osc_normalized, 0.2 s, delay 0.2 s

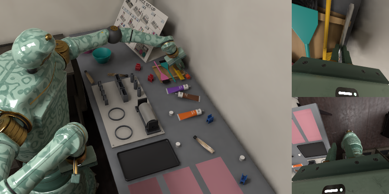R 382 -343 262, 0 0 -100, -84 -54 0, 25. L 649 582 22, 41 23 -88, 77 43 47, 11. Base. Camera 674 -835 1160, -12 70 -70, 99 17 0

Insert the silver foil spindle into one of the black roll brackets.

[0.000, 0.000, 0.000, 0.000, 0.000, 0.000, 0.54, -0.033, -0.026, 0.081, 0.000, 0.000, 0.000, 0.89, 0.000, 0.000, 0.000]
